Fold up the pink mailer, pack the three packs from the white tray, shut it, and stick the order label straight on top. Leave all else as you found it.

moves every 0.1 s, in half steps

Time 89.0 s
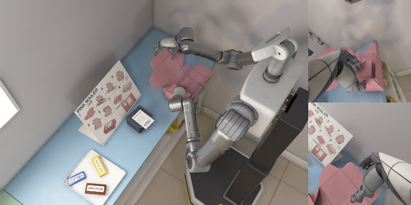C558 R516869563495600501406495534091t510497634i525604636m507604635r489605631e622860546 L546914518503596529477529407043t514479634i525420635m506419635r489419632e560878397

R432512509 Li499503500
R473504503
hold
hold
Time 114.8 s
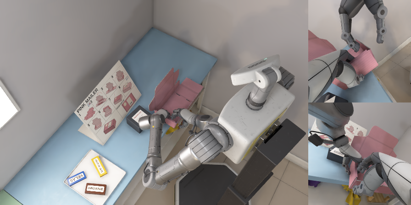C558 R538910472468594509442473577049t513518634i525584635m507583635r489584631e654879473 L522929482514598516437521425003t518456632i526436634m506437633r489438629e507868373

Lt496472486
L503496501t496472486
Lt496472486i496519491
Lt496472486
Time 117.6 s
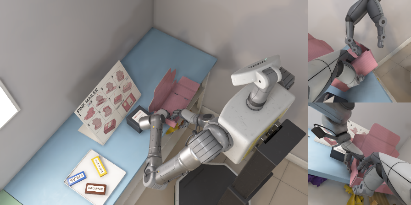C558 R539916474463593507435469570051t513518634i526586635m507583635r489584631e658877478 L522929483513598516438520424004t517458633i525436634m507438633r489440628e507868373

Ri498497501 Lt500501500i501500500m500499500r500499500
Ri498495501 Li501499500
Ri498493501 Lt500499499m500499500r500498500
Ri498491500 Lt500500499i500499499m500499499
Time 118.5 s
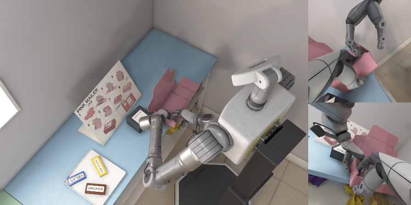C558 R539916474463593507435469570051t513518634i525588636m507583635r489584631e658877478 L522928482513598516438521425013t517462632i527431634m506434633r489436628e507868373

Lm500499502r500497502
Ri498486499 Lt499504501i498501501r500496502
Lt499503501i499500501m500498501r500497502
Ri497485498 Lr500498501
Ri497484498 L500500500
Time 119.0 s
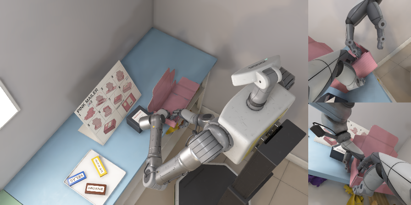C558 R539916474463593507435469570051t513518634i525587636m507583635r489584631e658877479 L522928482513598516438521425019t516467634i525431636m506432635r489432631e507868373

hold
Ri498484498
R506522498i498483498 L500498500
hold
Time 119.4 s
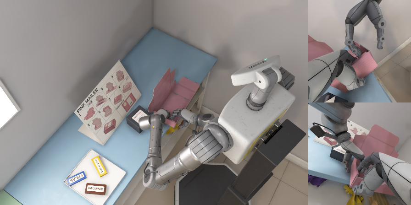C558 R539916474463593507435469570050t513518634i525585635m507583635r489584631e658877479 L522929482513598516438521425020t516468634i525431636m506432635r489431631e507868373

hold
Ri498484498
hold
Ri499490499
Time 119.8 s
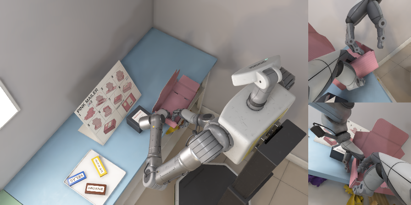C558 R539915474463593507435469570045t513518634i523575633m507583635r489584631e658877478 L522928483514598516438521425020t516468634i525431636m506432635r489431631e507868373

Ri500496501
Ri500499502
R500522500i500501502 Lr499499501
R500514500i500503502 Lm501499501
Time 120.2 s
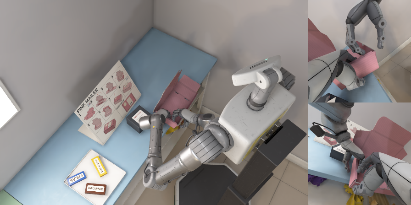C558 R539915474464593507435470570045t513518634i524574634m507583635r489584631e658877479 L522928483513598516438521425020t516468634i525431636m506432635r489431631e507868373

R500506500i500505502e491500508
R499498498i500505502
R500492500i500505501
R502484499 Lm499501500r500501499
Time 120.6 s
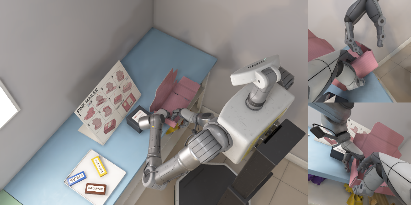C558 R539915474466594506435472570048t513518634i524581636m507583635r489584631e657877479 L521929483514598516438521425020t516468634i525431636m507431636r488430632e507868373

R503476498i500502500
R503476498i501502499
R502480499
R502488499 L502500499
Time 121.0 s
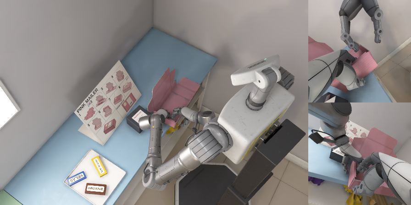C558 R539910474466594505435473570049t513518634i525584635m507583635r489584631e657877479 L522928482513598516438521425020t516468634i525431636m506432636r488431631e507868373

hold
hold
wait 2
R501500497
hold
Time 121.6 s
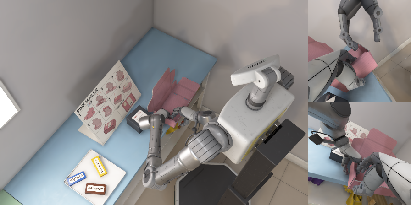C558 R539910474467594505435473571049t513518634i525584635m507583635r489584631e657877479 L522929482514598516438521425020t516468634i525431636m506432636r488431631e507868373

hold
R503494501499498498500 Lm500499500r500499500
R520470509493494493500e507492529 Lt499504500i500496500m500496500r500496500
R540448524487490487500e519482552 Lt499507500i500493500m500492500r500492500
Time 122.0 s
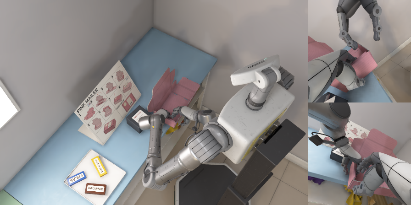C558 R541907474469595503433475570050t513518634i525584635m507583635r489584631e657877481 L522929482514598516438521425022t515468634i525431636m506430636r488430631e507868373

R552454550490486488500e540468572 Lt498510500i500490500m500490500r500490500
R557476573497482492500e557456584 Lt498510500i500489500m500489500r500489500
R559490583501482497500e571444590 Lt499508500
R557492584502482499500e573434586
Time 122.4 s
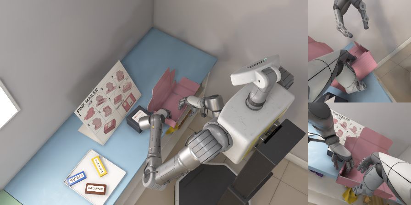C558 R552901488475597496424483562050t513518634i525584635m507583635r489584631e669868497 L522929483514598516438521425046t514480634i525418636m506418636r488417631e507868373

R556494585502484499500e570426581
R556496585502484499500e566420576
R553500585502486499500e560420566
R551502589503490498500
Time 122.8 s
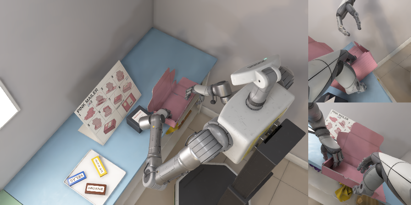C558 R563901505476597494417483553050t513518634i525584635m507583635r489584631e683852513 L522929483513598516438521425049t513482634i525417636m506417636r488416631e507868373

R545506590504494495500
R542510590504496495500
R537514590506498494500
R536518589506500494500e512452530
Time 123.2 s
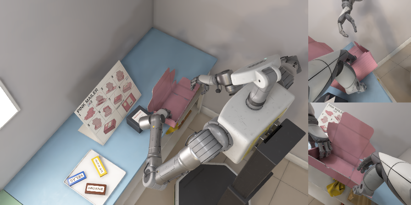C558 R572903525480598496414484549050t513518634i525584635m507583635r489584631e690839521 L522929483513598516438521425049t513482634i525417636m506417636r488416631e507868373

R535518590506502494500e507456529
R532516586506502494500
R521508553
R508500519
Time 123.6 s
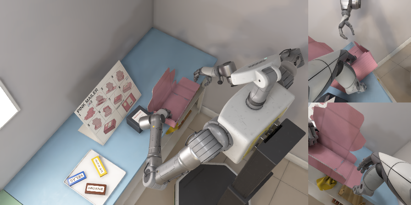C558 R578907542484599499414486549050t513518634i525584635m507583635r489584631e691831526 L522929483513598516438521425049t513482634i525417636m506417636r488416631e507868373

hold
hold
hold
hold
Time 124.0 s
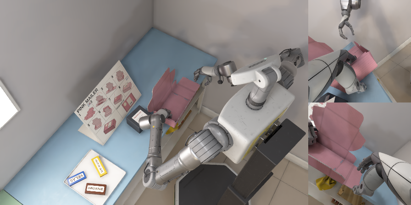C558 R578907542484599499414486549050t513518634i525584635m507583635r489584631e691831526 L522929483513598516438521425049t513482634i525417636m506417636r488416631e507868373

R499500496
R498498494 L499498496
hold
hold
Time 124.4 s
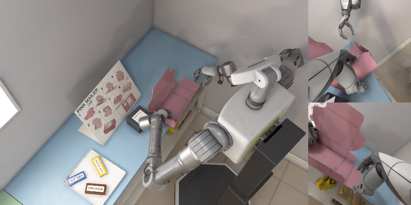C558 R578907542484599499414486550050t513518634i525584635m507583635r489584631e691832526 L522929482513598516438521425049t513482634i525417636m506417636r488416631e507868372

hold
L505478497495488503500
L509458496489474505500
R501498497 L514446496486466507500
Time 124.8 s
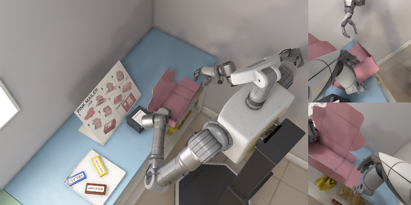C558 R578907542484599499414486549050t513518634i525584635m507583635r489584631e691832526 L523923482510599512447515417049t513482634i525417636m506417636r488416631e509869370

L514446496487466509500
L511446495488466508500
L512448497488466508500
L513452501487466506500
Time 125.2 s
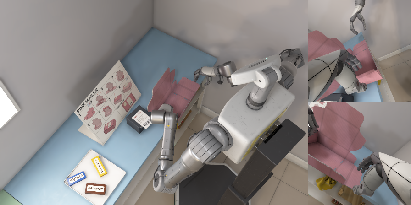C558 R578907542484599499414486550050t513518634i525584635m507583635r489584631e691832526 L525912481503600505468505405049t513482634i525417636m506417636r488416631e519874370

L515458512487466506500
L518474536493466504500
L522492560497464502500e548514567
L524510573498466501500e524506570
